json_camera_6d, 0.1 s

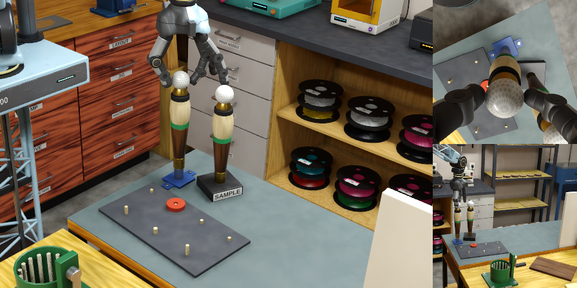R -81 -154 1487, -5 87 49, 92 -15 36, 41, tips 0 -34 176, 30 95 176, 0 31 178, -30 96 176. Base. Camera 1760, 4 -87 -49
{"arm": {"position": [-0.081, -0.154, 1.487], "rotation": [-0.387, -0.471, 0.793, 0.921, -0.148, 0.361], "gripper": 0.041, "thumb": [0.000, -0.034, 0.176], "index": [0.030, 0.095, 0.176], "middle": [0.000, 0.031, 0.178], "ring": [-0.030, 0.096, 0.176]}, "base": [0.000, 0.000, 0.000]}

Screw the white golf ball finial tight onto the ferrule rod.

{"arm": {"position": [-0.081, -0.153, 1.487], "rotation": [-0.533, -0.439, 0.723, 0.844, -0.223, 0.488], "gripper": 0.054, "thumb": [0.000, -0.042, 0.176], "index": [0.030, 0.111, 0.168], "middle": [0.000, 0.038, 0.178], "ring": [-0.030, 0.111, 0.168]}, "base": [0.000, 0.000, 0.000]}
